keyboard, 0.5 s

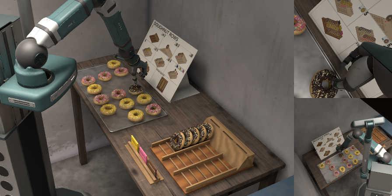R -30 1051 1675, -4 100 -4, 68 5 73, 21, tips 16 22 124, 15 72 126, 6 43 74. Base. Camera 1903, 1 57 82, 100 -1 0

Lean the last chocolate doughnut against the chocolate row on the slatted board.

> f39 w1
